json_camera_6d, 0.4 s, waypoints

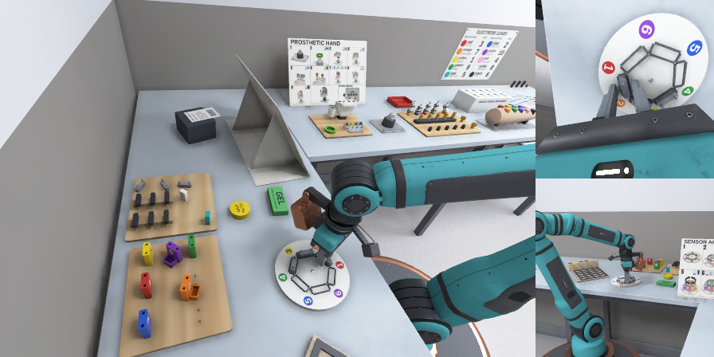R 137 186 647, -10 75 65, -69 42 -59, 26. Camera 1353, 10 -75 -65
{"arm": {"position": [0.137, 0.186, 0.647], "rotation": [0.719, 0.510, -0.473, -0.688, 0.420, -0.592], "gripper": 0.026}}

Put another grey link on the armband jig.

{"arm": {"position": [0.136, 0.160, 0.628], "rotation": [0.724, 0.506, -0.468, -0.682, 0.425, -0.595], "gripper": 0.021}}
